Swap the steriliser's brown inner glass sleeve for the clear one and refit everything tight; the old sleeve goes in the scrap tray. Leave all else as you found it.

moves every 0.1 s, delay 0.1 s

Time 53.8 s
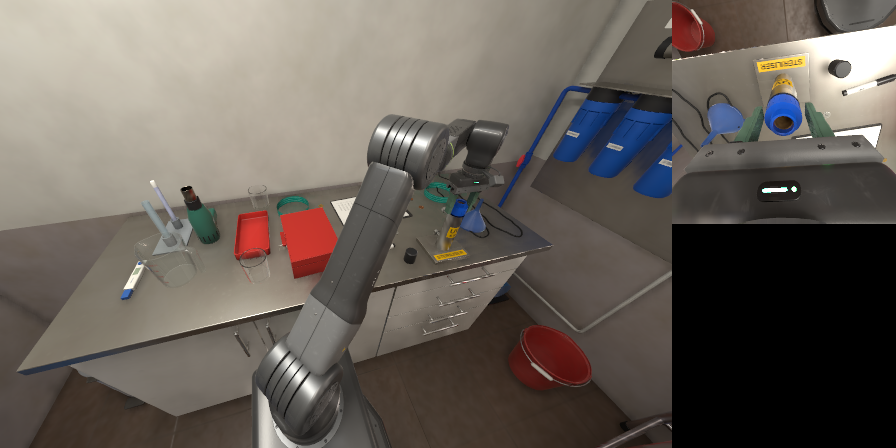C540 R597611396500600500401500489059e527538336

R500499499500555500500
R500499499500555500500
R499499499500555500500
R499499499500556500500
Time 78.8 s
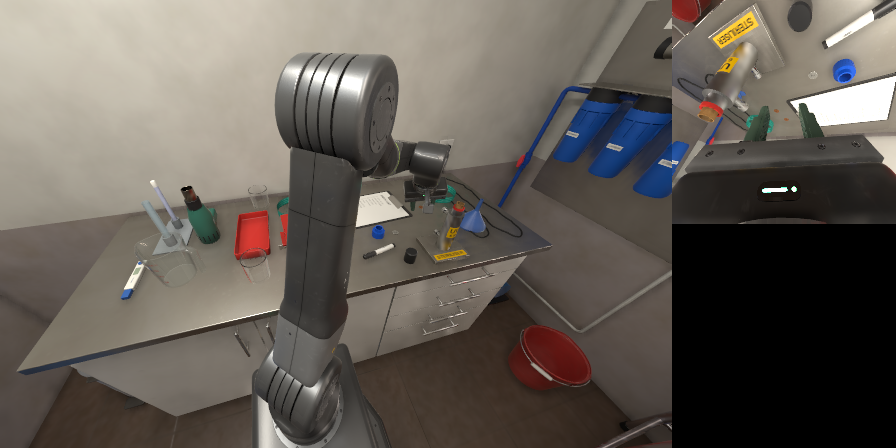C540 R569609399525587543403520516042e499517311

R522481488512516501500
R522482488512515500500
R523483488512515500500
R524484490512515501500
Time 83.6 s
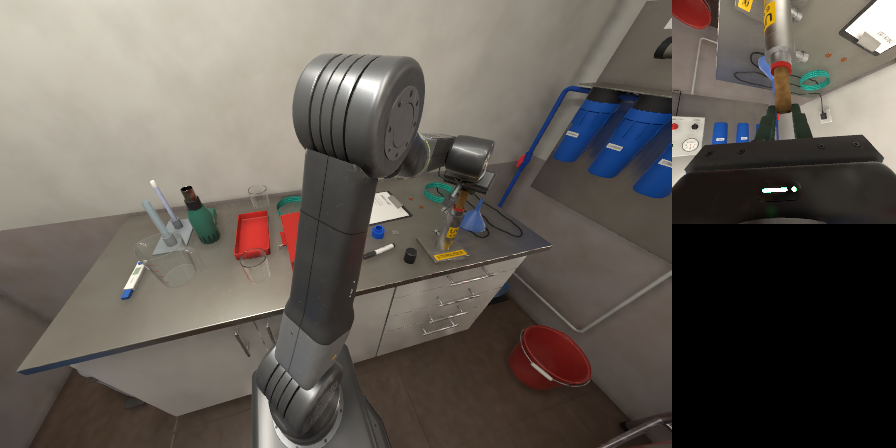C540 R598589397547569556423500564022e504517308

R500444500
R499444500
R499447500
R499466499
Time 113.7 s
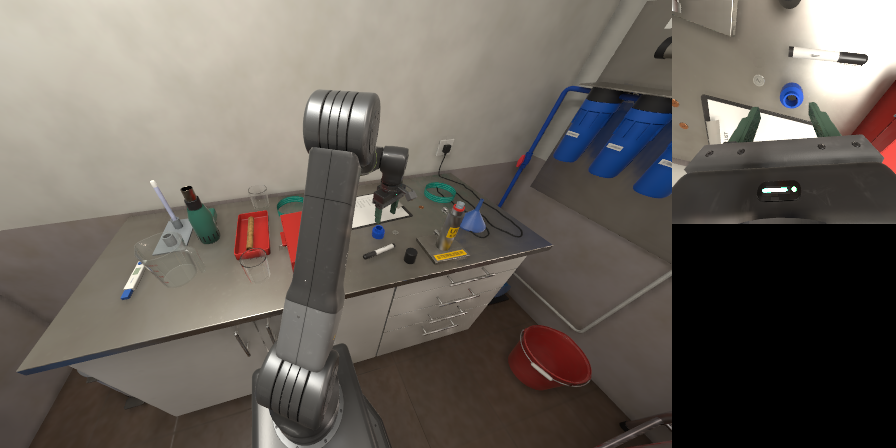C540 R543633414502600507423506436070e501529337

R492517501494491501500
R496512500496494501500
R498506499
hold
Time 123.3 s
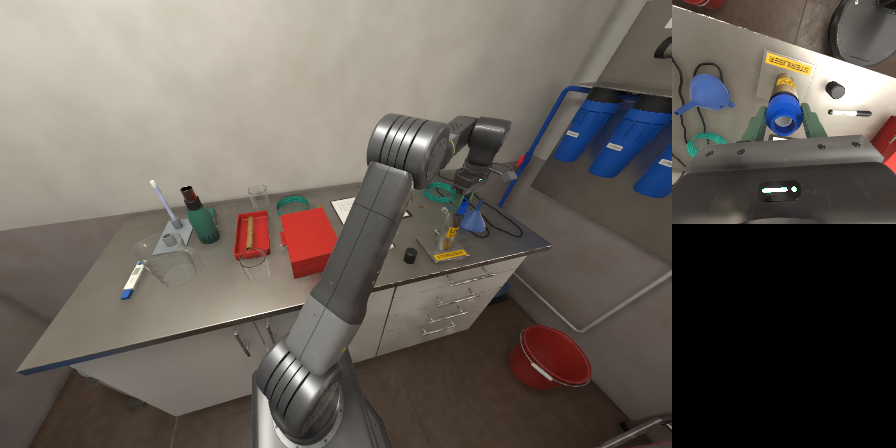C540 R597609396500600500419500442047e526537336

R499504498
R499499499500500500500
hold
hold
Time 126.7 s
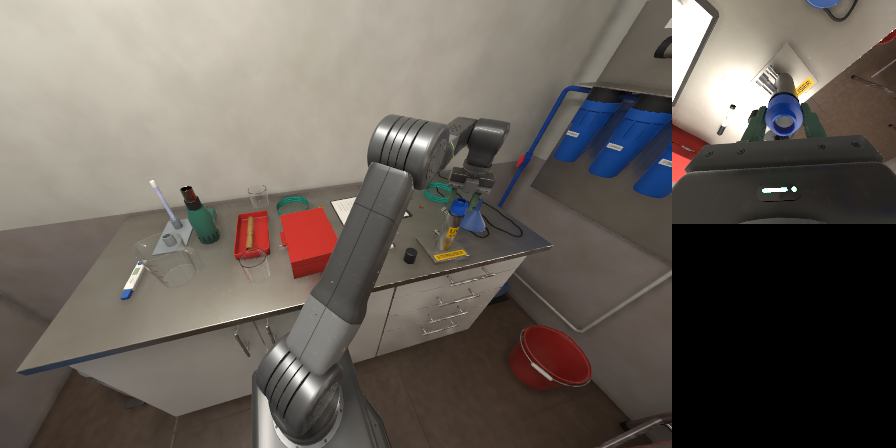C540 R597610396500600500591500459047e527538336

hold
R499499498500500500512
hold
hold
hold
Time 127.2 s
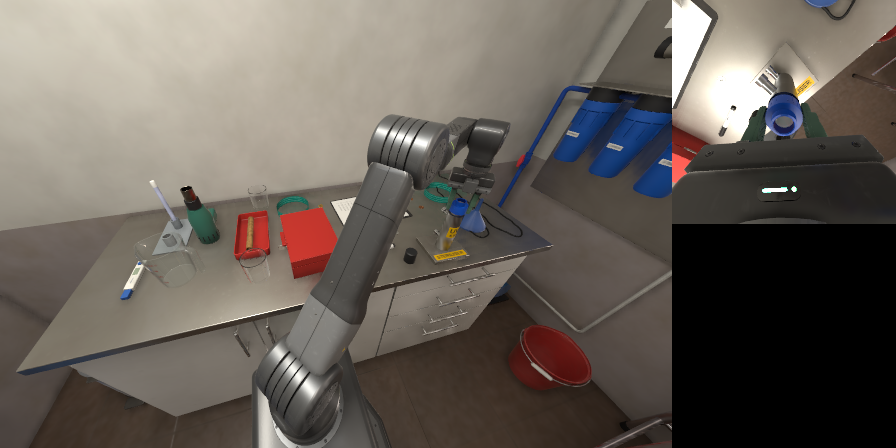C540 R597610396500600500591500458057e527538336

R499499498500495500500
R499499499500477500500
R499499499501457500500
R499499499501446500500
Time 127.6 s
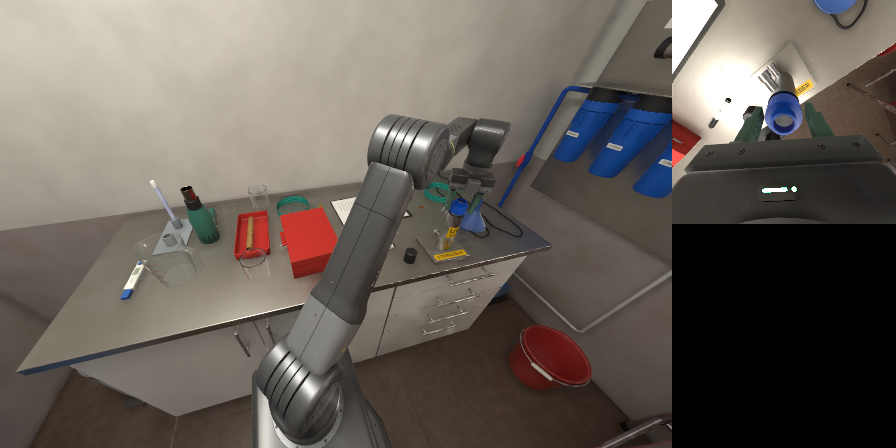C540 R597610396500600500598500480059e527538336

R500499499500444500500
R500499499500445500500
R499499499500445500500
R499499499500444500500
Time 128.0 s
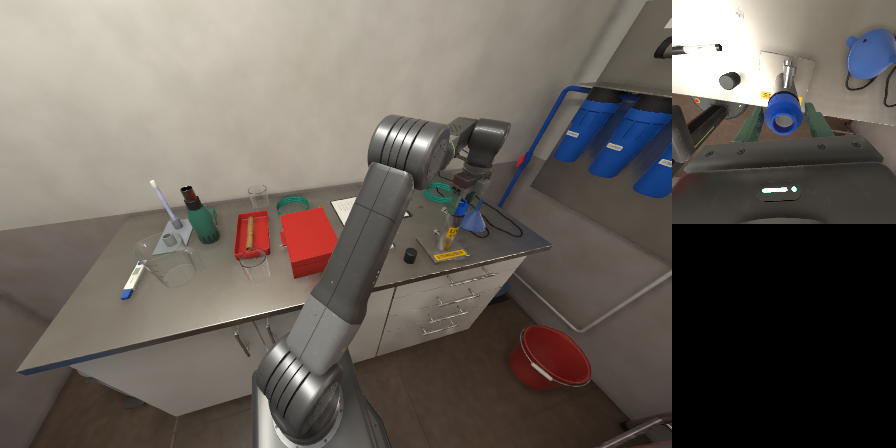C540 R597610396499600500582501558059e527538336

R499499499500444500500
R499499499501445500500
R499499499501445500500
R499499499500445499500
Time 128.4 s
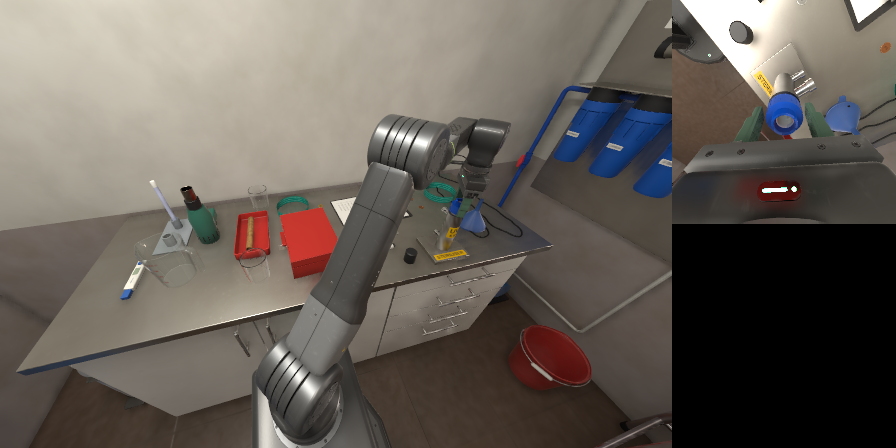C540 R597610396500600500513500599059e527538336

R499499499500445499500
R499499499500444500500
R499499499500444500500
R499499499500445500500
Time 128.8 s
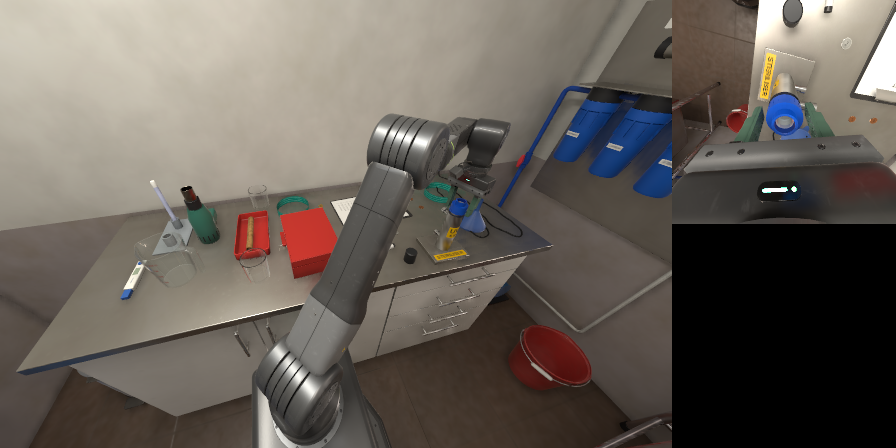C540 R597610396500600500436500577059e527538336

R499499499500445500500
R500499499500445500500
R499499499500445500500
R499499499500444500500
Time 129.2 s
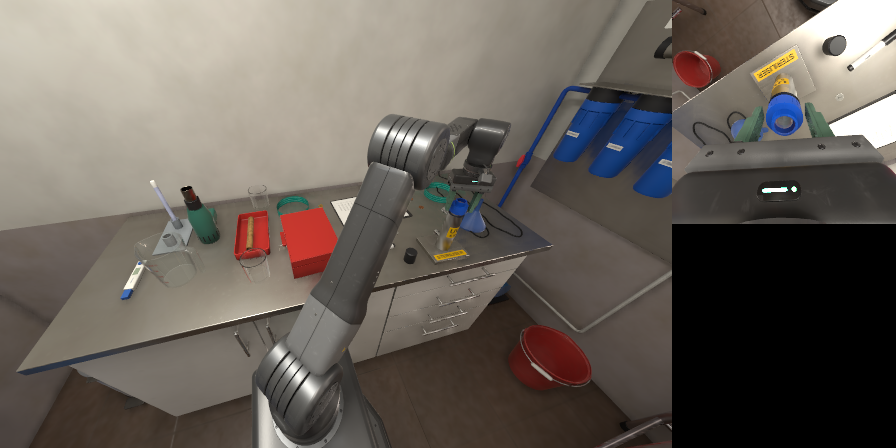C540 R597610396500600500400500506059e527538336

R499499499501444499500
R499499499501445499500
R499499499500445500500
R499499499500445500500
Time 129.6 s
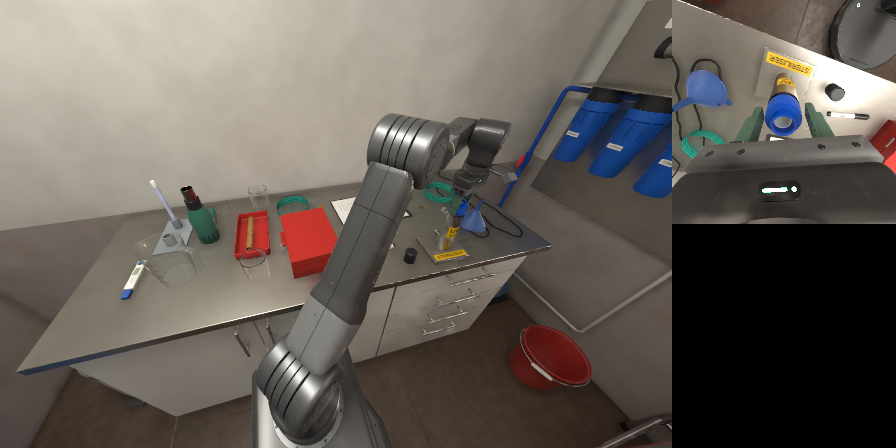C540 R597610396500600501428500431059e527537336

R499499499500445500500
R499499499500444499500
R499499499500444499500
R499499499500445500500
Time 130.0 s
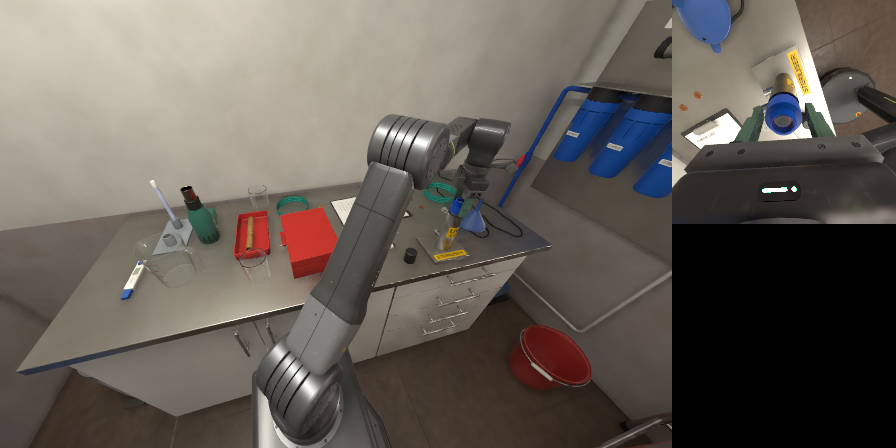C540 R597610396500600500502500400059e527538336

R499499499500449500500
R499499499500467500500
hold
hold
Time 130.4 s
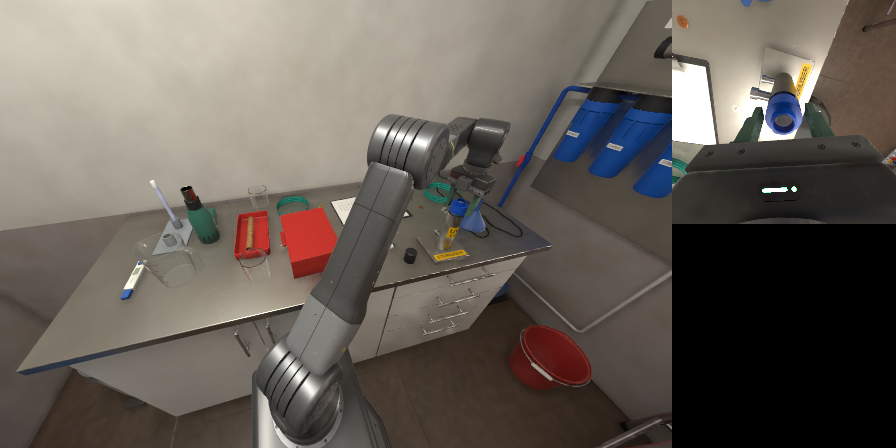C540 R597610396500600500558500419059e527538336

R500499499501500500460
R500499499501500500460
R499499498500500500460
hold
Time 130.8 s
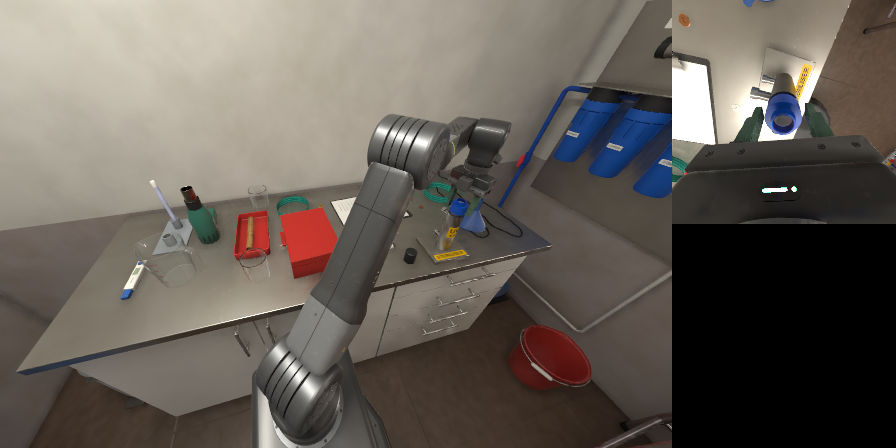C540 R597610396500600500558501419059e527538336

hold
R500499499500500500490
R500499499500500500490
R500499499500500500490
hold
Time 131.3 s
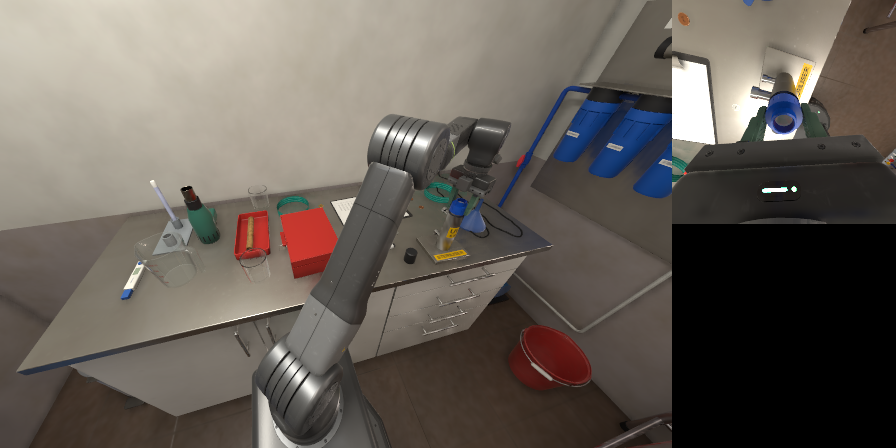C540 R597610396499600500558500419047e527538336

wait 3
R500500499500523500500
R500500499500546500500
R500500499500555500500
R500500499500556500500
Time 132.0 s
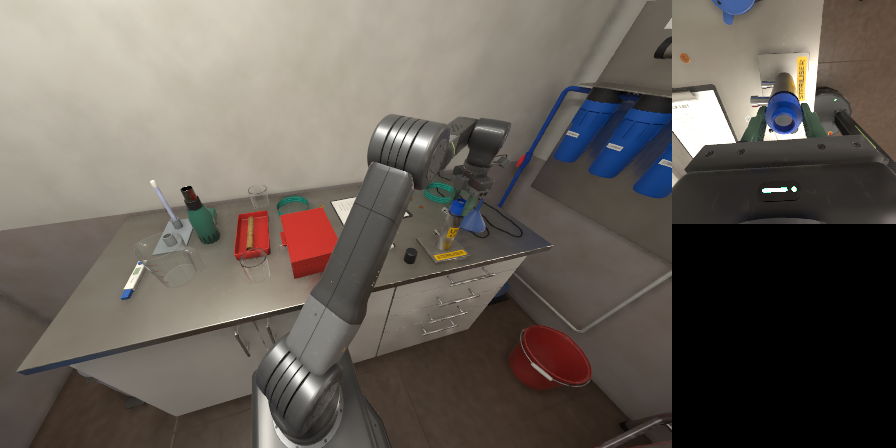C540 R597610396500600500520500402047e527538336

R500500498500557500500
R500500498500557500500
R500500498500556500500
R500500498500556500500
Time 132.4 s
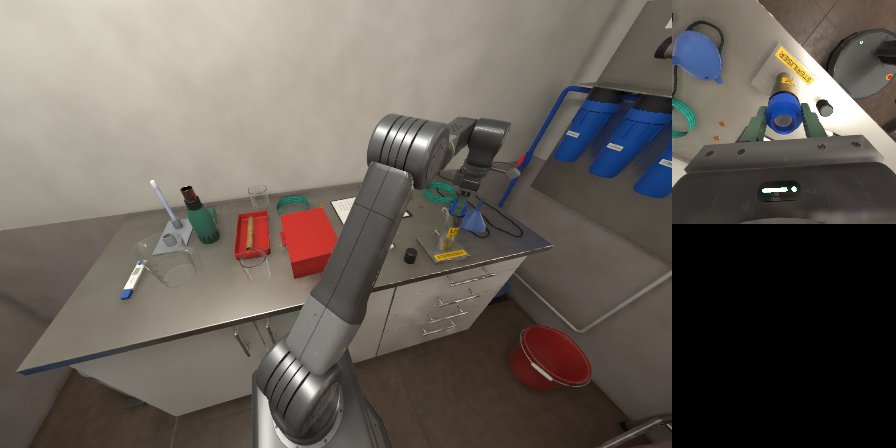C540 R597610396500600501441500419047e527538336

R500499498500556500500
R500499498500556501500
R499499498500556501500
R499499498500557500500
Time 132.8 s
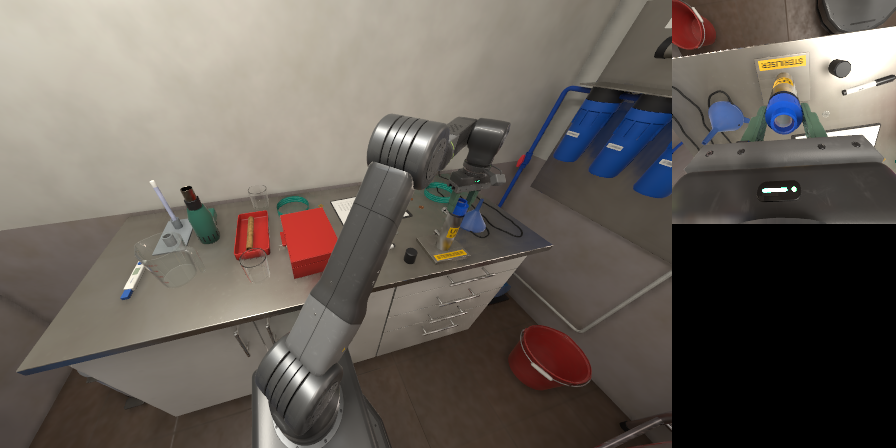C540 R597610396500600500401500487047e527538336

R499499498500557500500
R499499498500556501500
R499499498500556501500
R499499498500556500500
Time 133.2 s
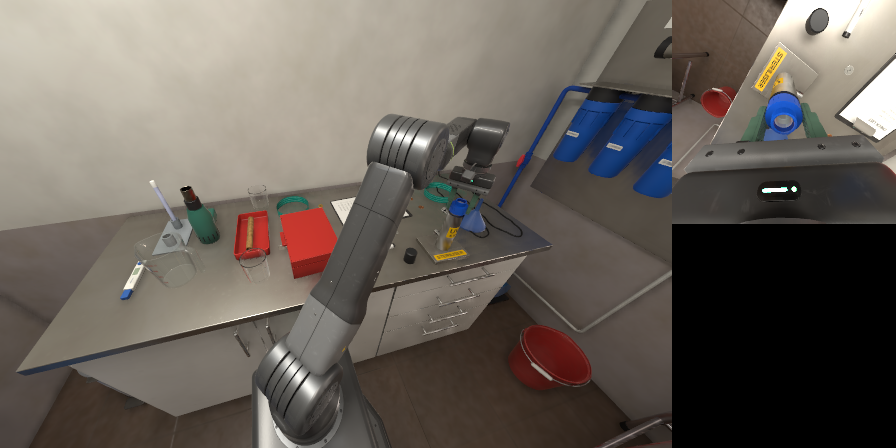C540 R597610396500600500424500564047e526538336

R499499498500556500500
R499499498501556500500
R499499498501556500500
R499499498500555500500
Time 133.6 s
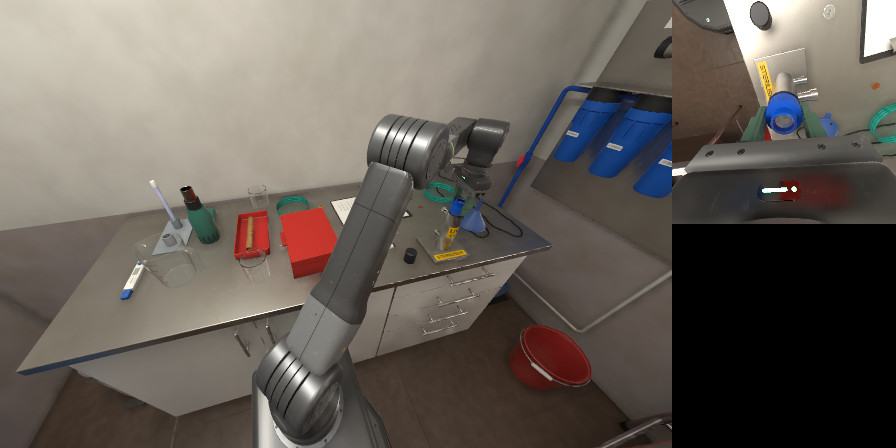C540 R597610396500600500496500600047e526538336

R498499498500555500500
R498499498501555500500
R499499499501556500500
R499499499500556500500
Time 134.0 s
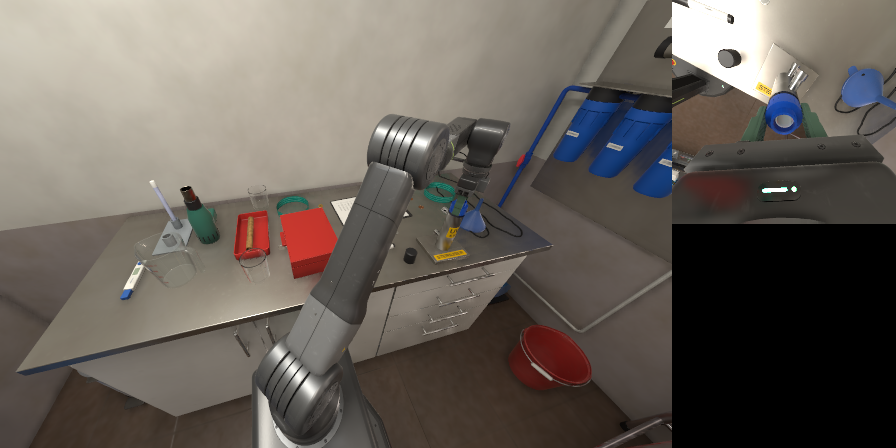C540 R597610396500600500570500571047e526538336

R499499499500555500500
R499499499500555500500
R499499499500556500500
R499499499500552500500
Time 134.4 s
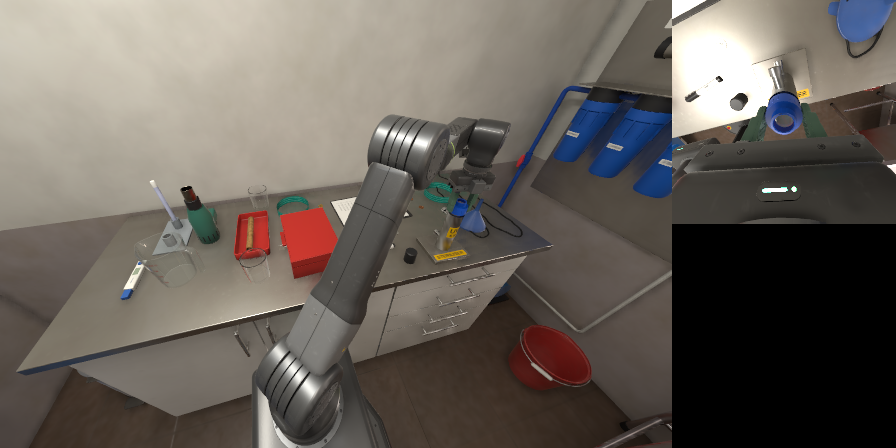C540 R597610396499600500600501497047e527538336

R499499499500533500500
hold
hold
hold
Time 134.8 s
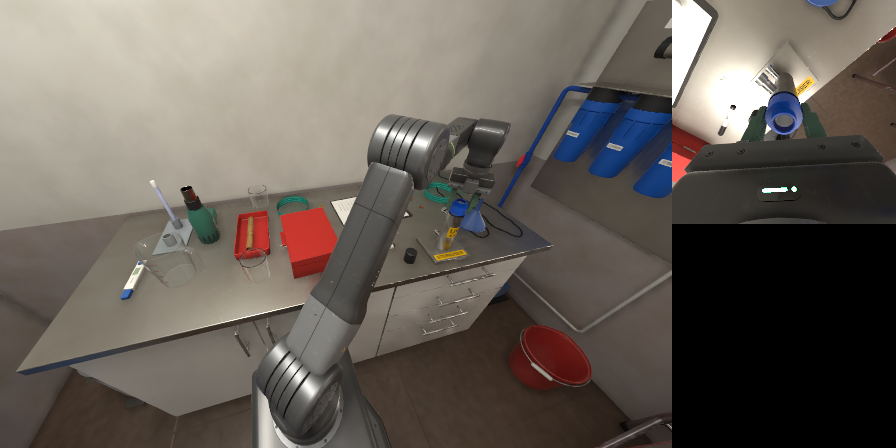C540 R597610396499600500591500459047e527538336

R499499499500500500512
hold
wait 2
R499499499500488500500
R499499499500466500500
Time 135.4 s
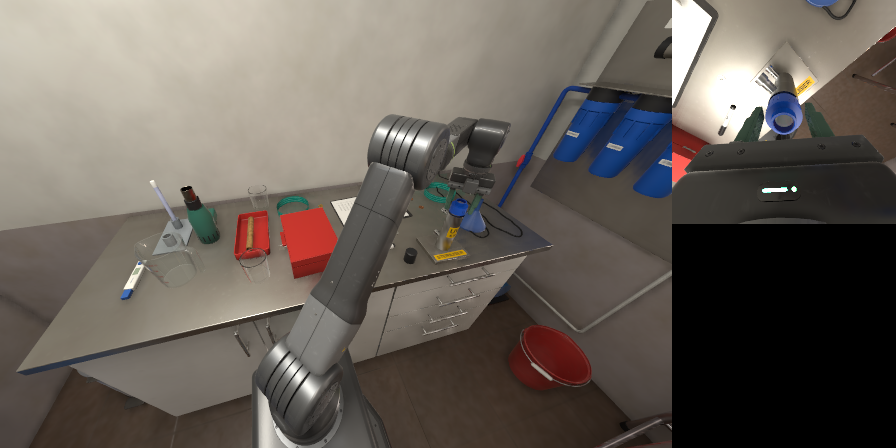C540 R597610396499600500591500458059e527538336

R499499499501450500500
R499499499501445500500
R500499499500445499500
R500499499500445499500
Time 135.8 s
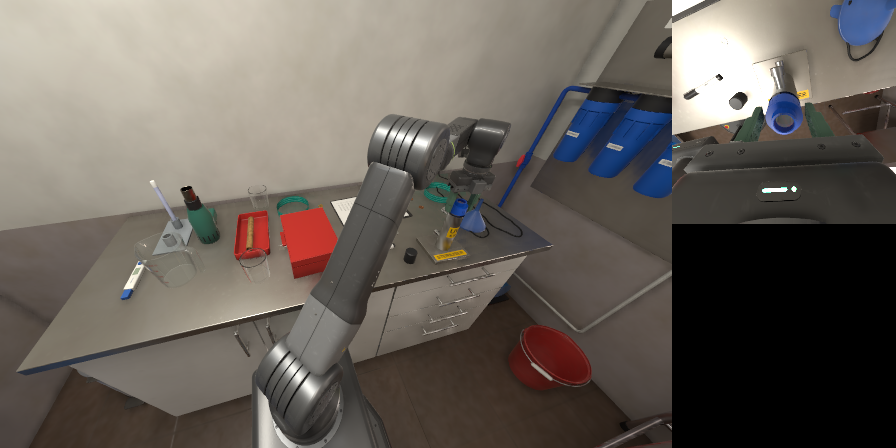C540 R597610396499600500598501520059e527538336

R499500499500444500500
R499499499500444500500
R499499499500445500500
R499499499500445500500
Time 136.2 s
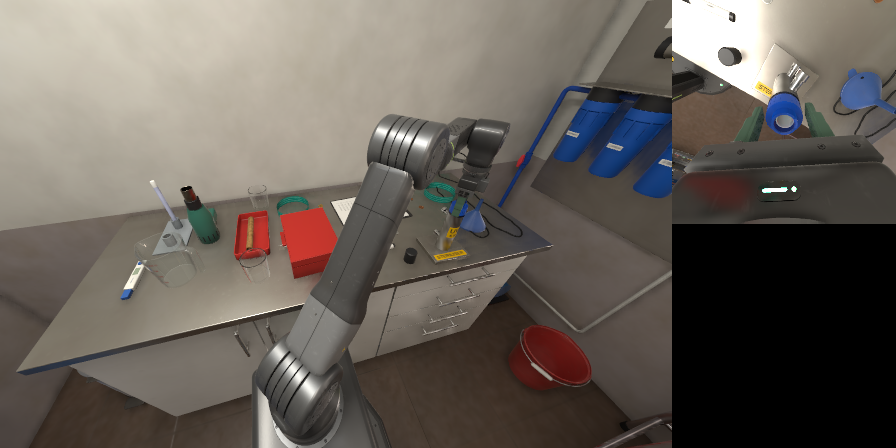C540 R597610396500600500551500586059e527538336

R499499499500445500500
R499499499500445500500
R499499499500444500500
R499499499500444500500
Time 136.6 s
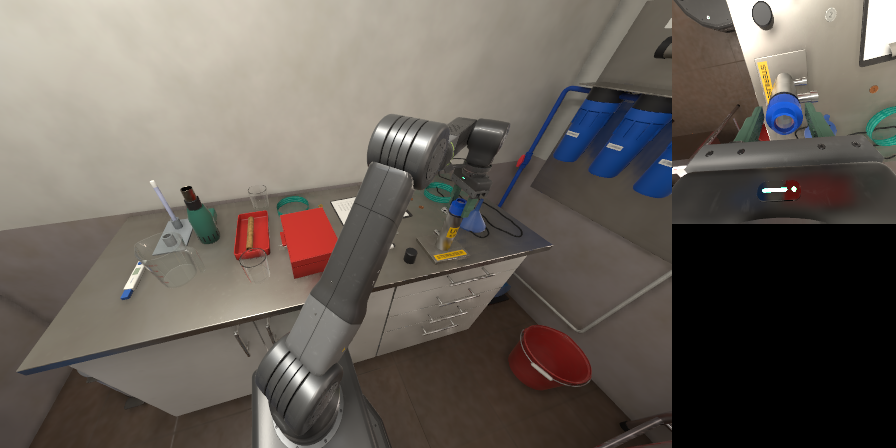C540 R597610396500600500473500596059e527538336

R499499499500445500500
R499499499500445500500
R499499499500445500500
R499499499501445500500
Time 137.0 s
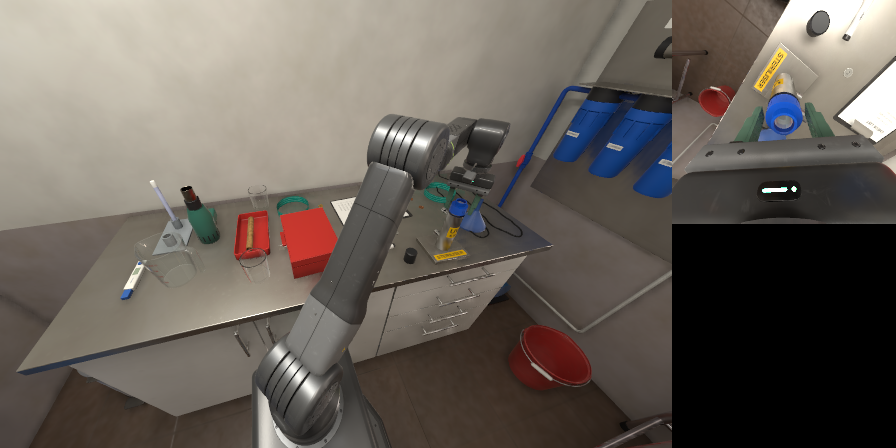C540 R597610396500600500411500545059e527538336

R499499499501444500500
R500499498500444499500
R500499499500445499500
R499499499500445500500
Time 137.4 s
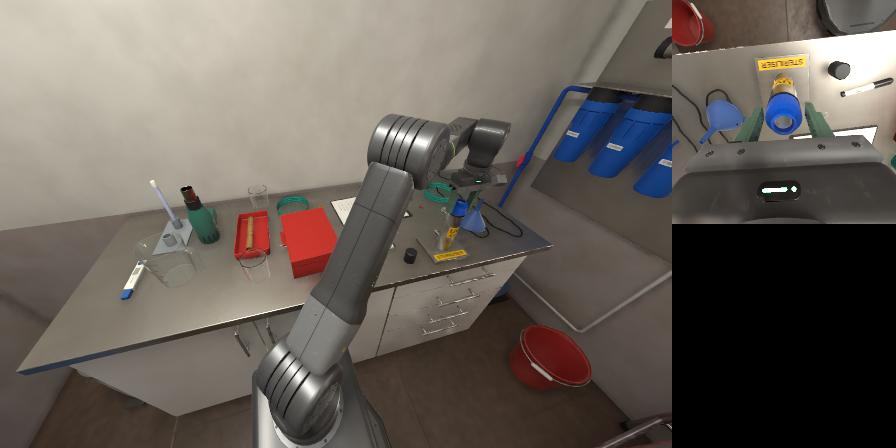C540 R597610396500600500406500465059e527538336

R499499499500445500500
R499500499500444500500
R499500499500444500500
R499499499501445500500
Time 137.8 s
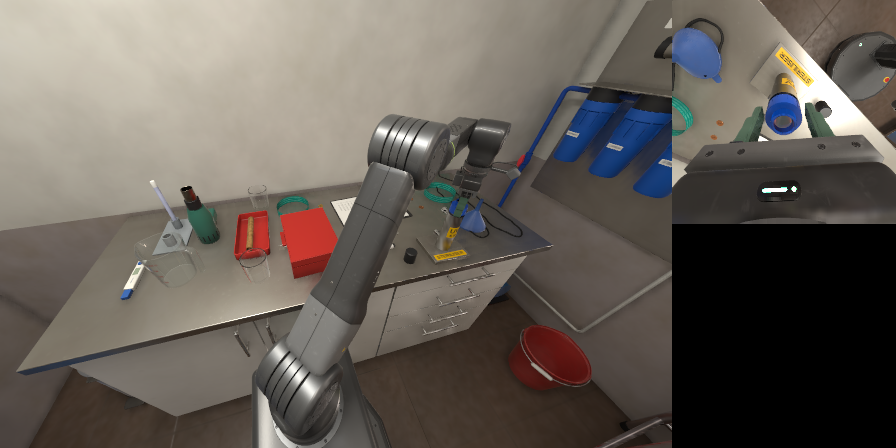C540 R597610396499600500462500408059e527538336

R499499499501445500500
R499499499500445499500
R499499499500457499500
R499499499500478500500
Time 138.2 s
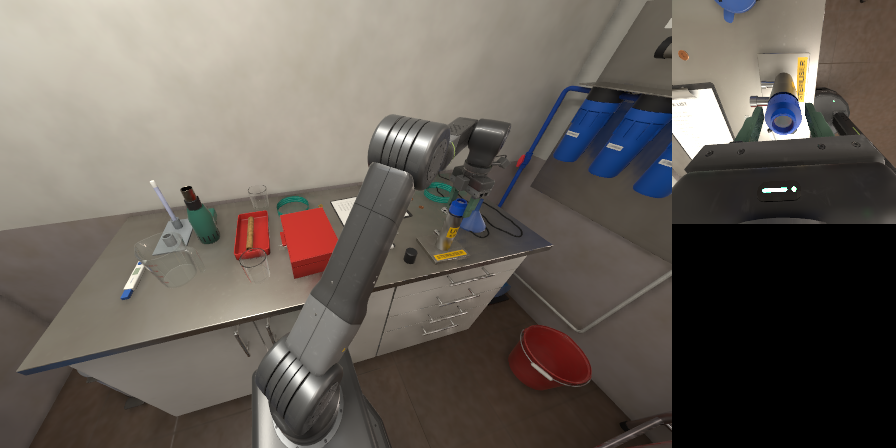C540 R597610396500600500541500409059e527538336

hold
hold
R499499499501501500460
R499499499501501500460
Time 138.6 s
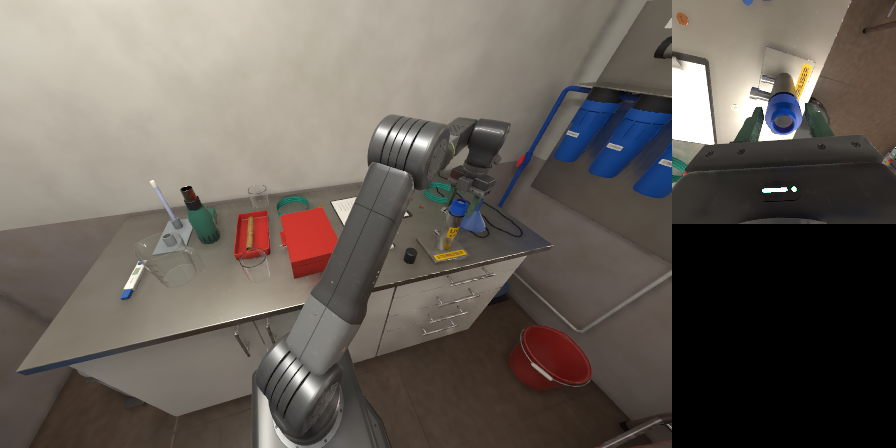C540 R597610396500600500558500419059e527538336

R499499499500500500460
R499499499500500500460
R499499498500500500490
R499499498500500500490
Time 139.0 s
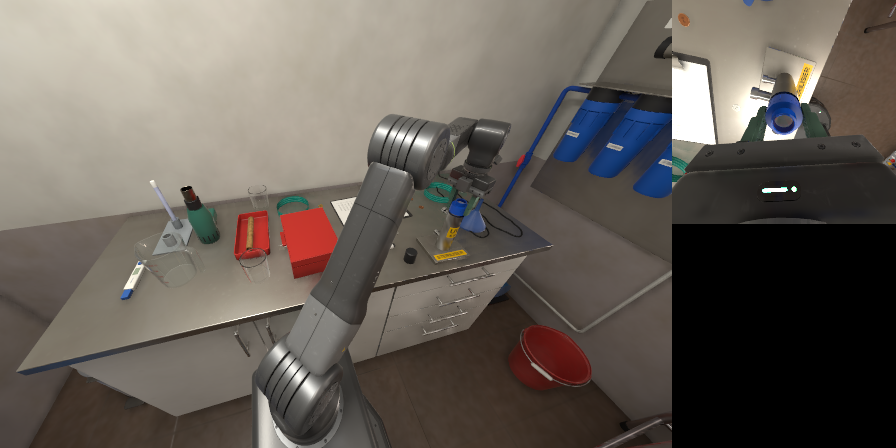C540 R597610396499600501558501419047e527538336

R499499498500500500490
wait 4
R499499499500523500500
R499499499500546500500
R499499498499555500500
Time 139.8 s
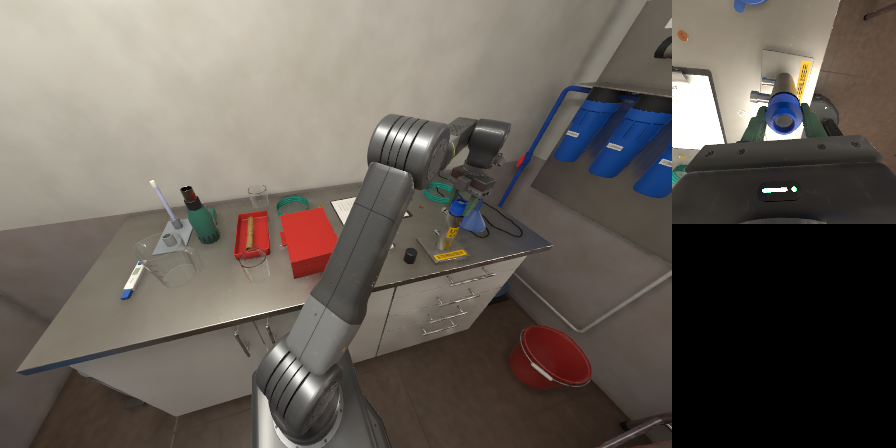C540 R597610396499600501538501408047e527538336

R499499498499555500500
R499499498500555500500
R499499498500555500500
R499499498499556501500
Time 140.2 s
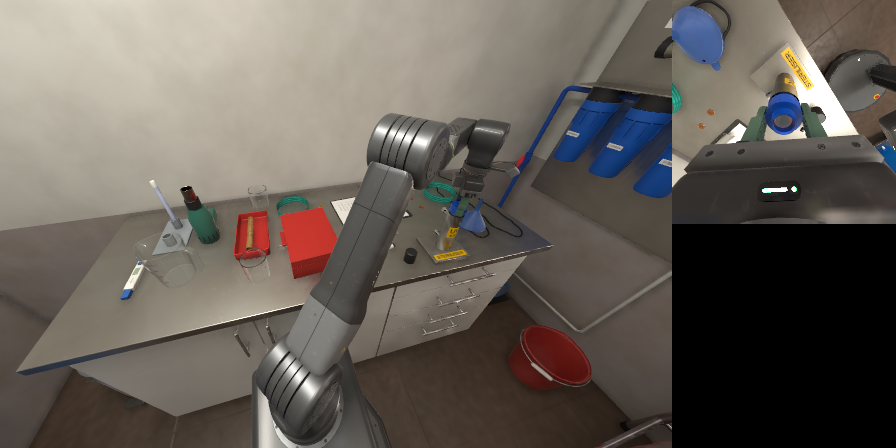C540 R597610396500600501459501409047e526537336

R499499498500556501500
R499499498500555501500
R499499498500555501500
R499499498500556501500
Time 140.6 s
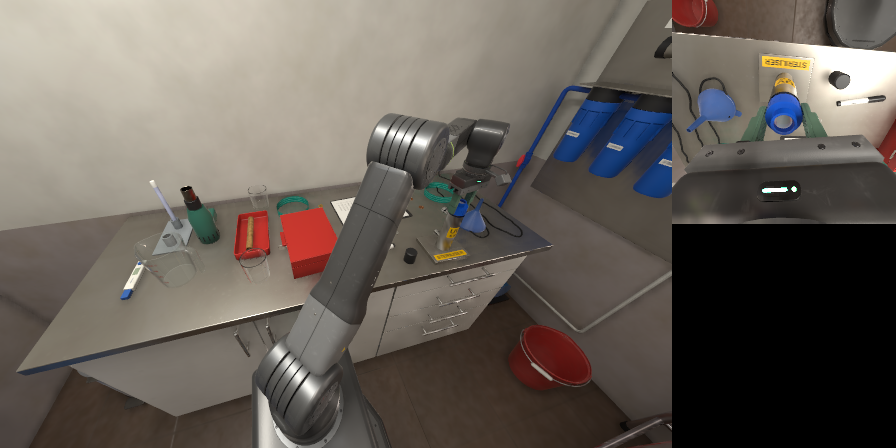C540 R597610396501600501405501468047e526537336

R499499498500556501500
R499499498500555501500
R499499498500555501500
R499499498500556501500
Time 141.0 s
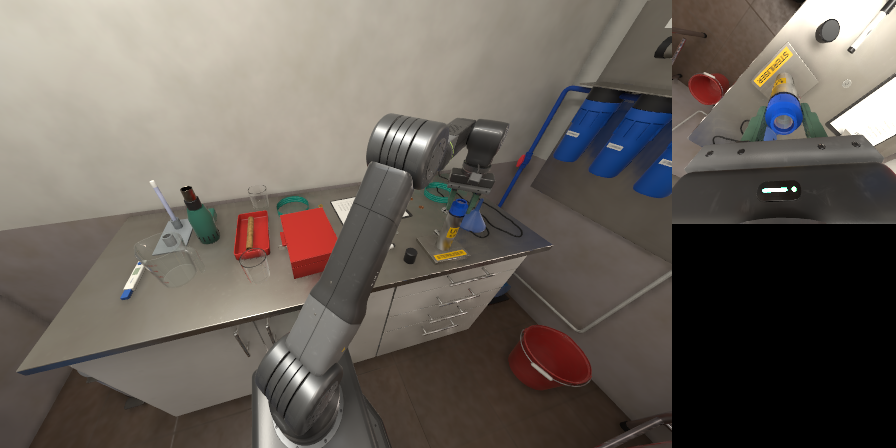C540 R597611396501600500412501548047e526538336

R499499498501556501500
R499499498501555501500
R499499498501555501500
R499499498501556501500
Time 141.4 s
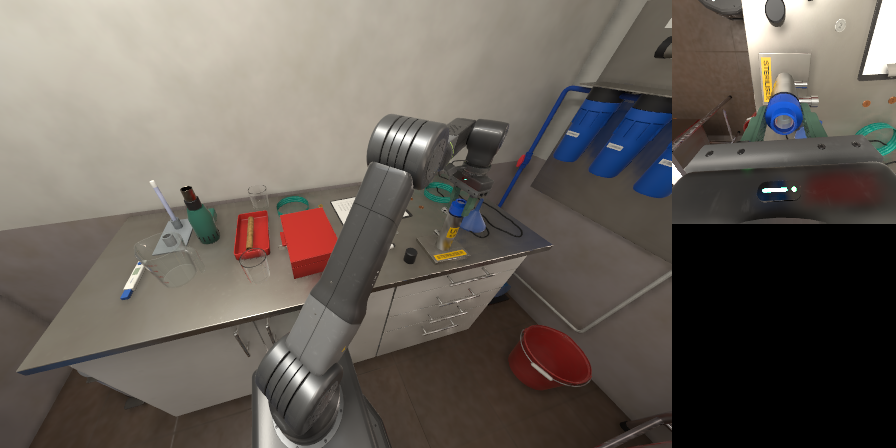C540 R597611396501600499475501597047e526538336

R499499498501556500500
R499499498501555500500
R499499498501555500500
R499499499501556500500
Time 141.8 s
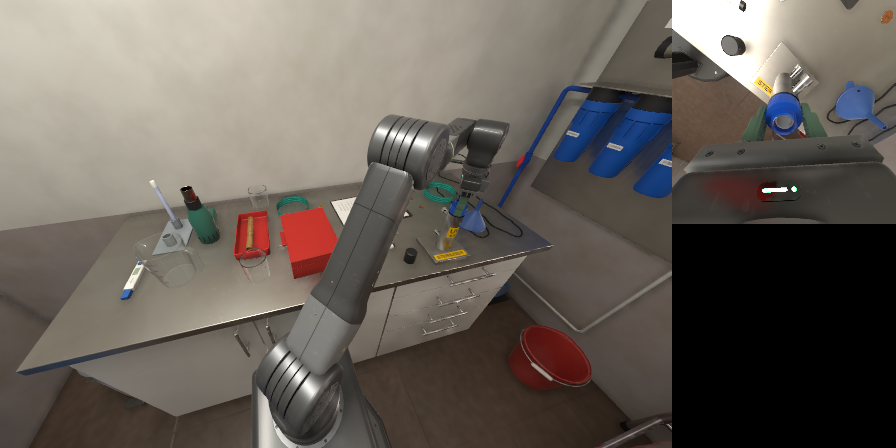C540 R597611396500600499554501584047e527538336

R499499499501556500500
R499499499501556500500
R499499499501555499500
R499499499500555499500
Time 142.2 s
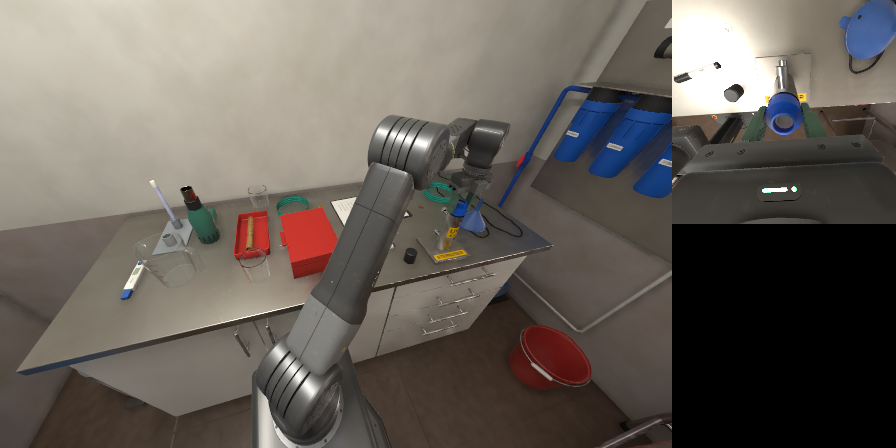C540 R597611396499600499599501517047e527538336

R499499499500552499500
R499499499500533499500
R499499499500512499500
hold
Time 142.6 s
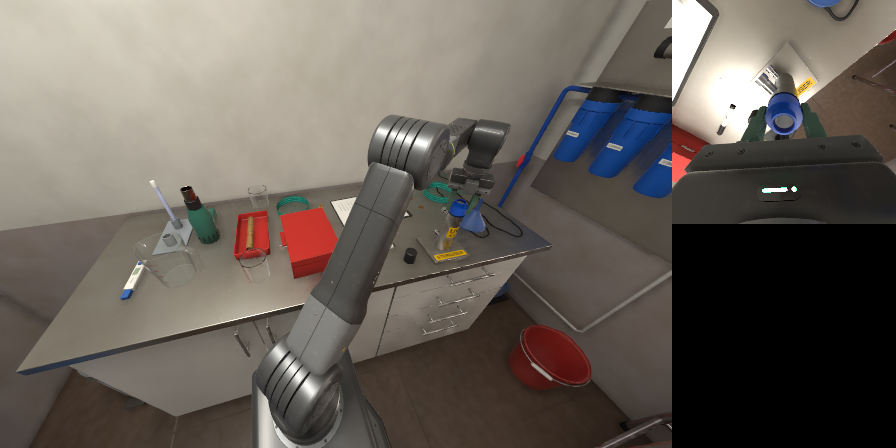C540 R597611396499600500591501459047e527538336

hold
hold
hold
R499498499500500499512
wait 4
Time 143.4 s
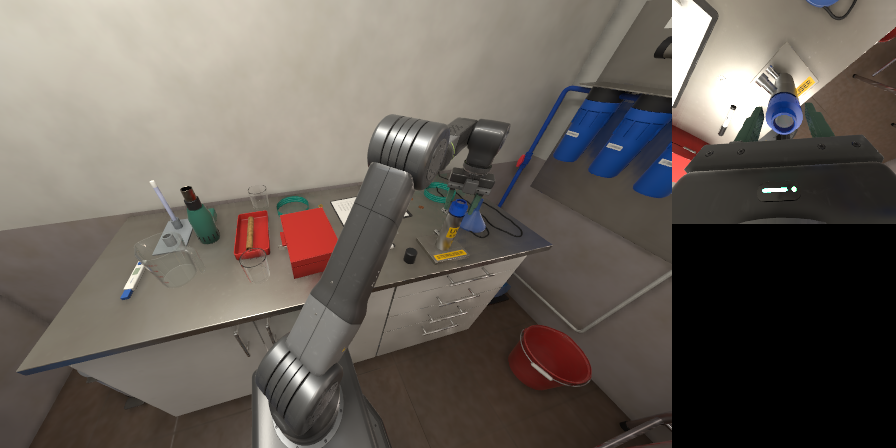C540 R597610396499600500591501458059e527538336

R500500499
R500500499500489500500
R499499498500468500500
R499499498500454500500
